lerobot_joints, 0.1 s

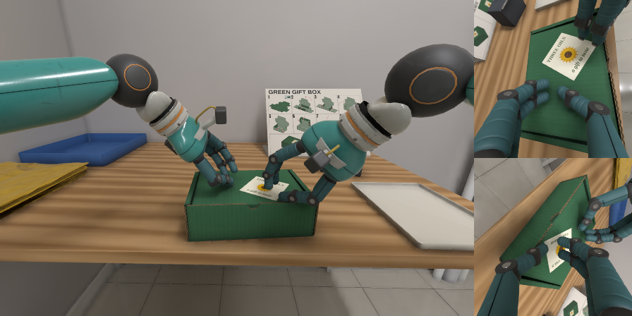R joints 59 53 -52 105 64 -51 7, 537 -76 97, 43 53 -73, 41 61 68, 14, tips 0 -16 146, 12 15 147, -12 15 147. L joints 65 36 -47 81 72 -58 41, 599 19 95, 34 -56 -75, -92 -3 -39, 11, tips 0 15 146, 12 -14 146, -12 -14 146. Torso joints 481. Base. Head 0 18. Camera 201 0 261, 95 0 -31, 0 -100 0
{"right_j1.pos": 59.0, "right_j2.pos": 53.0, "right_j3.pos": -52.3, "right_j4.pos": 105.3, "right_j5.pos": 64.3, "right_j6.pos": -51.3, "right_j7.pos": 6.6, "right_grip.pos": 11, "right_thumb_x.pos": 0.0, "right_thumb_y.pos": -16.0, "right_thumb_z.pos": 145.7, "right_index_x.pos": 11.5, "right_index_y.pos": 14.8, "right_index_z.pos": 147.0, "right_middle_x.pos": -11.5, "right_middle_y.pos": 15.2, "right_middle_z.pos": 146.6, "left_j1.pos": 65.1, "left_j2.pos": 36.3, "left_j3.pos": -47.1, "left_j4.pos": 81.3, "left_j5.pos": 71.9, "left_j6.pos": -57.9, "left_j7.pos": 41.4, "left_grip.pos": 9, "left_thumb_x.pos": 0.0, "left_thumb_y.pos": 14.8, "left_thumb_z.pos": 145.5, "left_index_x.pos": 11.5, "left_index_y.pos": -13.6, "left_index_z.pos": 146.2, "left_middle_x.pos": -11.5, "left_middle_y.pos": -13.5, "left_middle_z.pos": 146.2, "t1.pos": 481.4, "forward.pos": 0.0, "left.pos": 0.0, "turn_left.pos": 0.0, "pan.pos": -0.1, "tilt.pos": 18.1}

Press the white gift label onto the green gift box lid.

{"right_j1.pos": 59.0, "right_j2.pos": 52.9, "right_j3.pos": -52.3, "right_j4.pos": 105.3, "right_j5.pos": 64.2, "right_j6.pos": -51.2, "right_j7.pos": 6.6, "right_grip.pos": 12, "right_thumb_x.pos": 0.0, "right_thumb_y.pos": -16.9, "right_thumb_z.pos": 145.9, "right_index_x.pos": 11.5, "right_index_y.pos": 14.7, "right_index_z.pos": 147.0, "right_middle_x.pos": -11.5, "right_middle_y.pos": 15.2, "right_middle_z.pos": 146.6, "left_j1.pos": 65.0, "left_j2.pos": 36.1, "left_j3.pos": -47.4, "left_j4.pos": 81.0, "left_j5.pos": 71.7, "left_j6.pos": -57.8, "left_j7.pos": 41.3, "left_grip.pos": 13, "left_thumb_x.pos": 0.0, "left_thumb_y.pos": 19.8, "left_thumb_z.pos": 147.5, "left_index_x.pos": 11.5, "left_index_y.pos": -13.9, "left_index_z.pos": 146.3, "left_middle_x.pos": -11.5, "left_middle_y.pos": -14.3, "left_middle_z.pos": 147.0, "t1.pos": 481.0, "forward.pos": 0.0, "left.pos": 0.0, "turn_left.pos": 0.0, "pan.pos": -0.1, "tilt.pos": 18.1}
